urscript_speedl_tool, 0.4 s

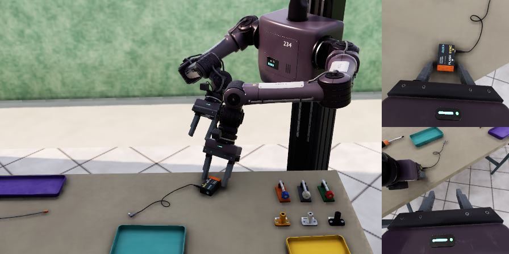R -3 765 1260, -40 65 -65, -85 0 53, 54. L 40 829 1092, -29 85 -44, -84 0 54, 62. Camera 850, -2 50 86, 100 4 0

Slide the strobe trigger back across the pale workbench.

speedl(in_tool([0.000, 0.000, 0.000, 0.00, 0.00, 0.00]), a=5) # right
rq_move(129) # right
speedl(in_tool([0.000, 0.000, 0.000, 0.00, 0.00, 0.00]), a=5) # left
rq_move(185) # left
